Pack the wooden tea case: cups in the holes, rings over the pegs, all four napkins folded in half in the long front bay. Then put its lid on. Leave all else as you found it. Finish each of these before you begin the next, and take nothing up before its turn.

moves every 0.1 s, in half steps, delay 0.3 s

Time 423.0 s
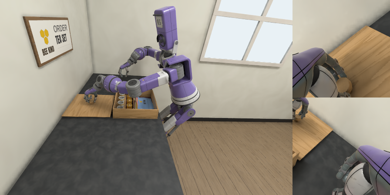C529 R454616566500600501401500486021t515529624i521565626m504566625r488566621e507566640 L401646488500600500600500506027t515474624i524432626m505432625r490460559e489589447

L502494500e500490494
L502490500
L502484500r499499499
L500478502
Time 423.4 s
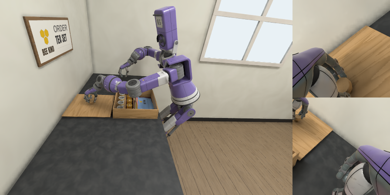C529 R454616566500600501401500486021t515529624i521565626m504566625r488566621e507566640 L402646488500600500600500506027t515475624i524432626m505432625r490458557e488589447

L500476500
L502476500
L502476500
L502478500
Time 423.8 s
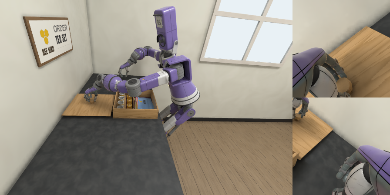C529 R454616566500600501401500485021t515529624i521565626m504566625r488566621e507566640 L402643488500600500600500506027t515475624i524432626m505432626r489457556e488588446

L502482500
L502484500
L502486502
L500488502
